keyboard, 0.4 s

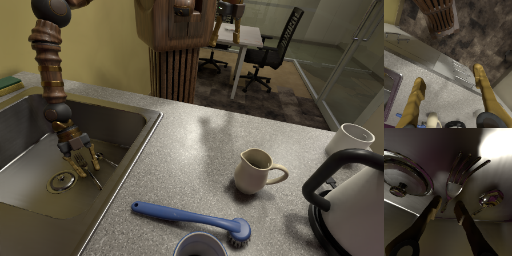R -306 551 400, 41 83 -39, 70 -1 71, 28. L 138 190 737, 0 100 0, 85 0 53, 100. Camera 1309, 5 64 77, 100 -8 0

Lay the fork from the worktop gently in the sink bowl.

R> d1 r56 i2 e2 j2 z2
